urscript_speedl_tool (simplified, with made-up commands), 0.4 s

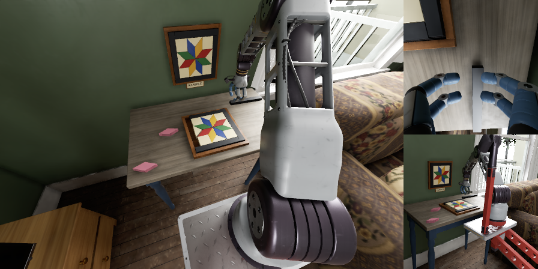R 208 487 703, -1 100 0, -25 0 97, 34, tips 19 -25 131, 18 25 131, -18 25 130, -18 -25 131. Camera 541, 0 76 64, 100 0 0

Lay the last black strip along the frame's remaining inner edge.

speedl(in_tool([-0.094, 0.034, 0.019, 0.00, -0.01, 0.02]), a=5)
rq_move(187)
set_thumb([0.000, 0.000, 0.000])
set_index([0.000, 0.000, 0.000])
set_middle([0.000, 0.000, 0.000])
set_ring([0.000, 0.000, 0.000])
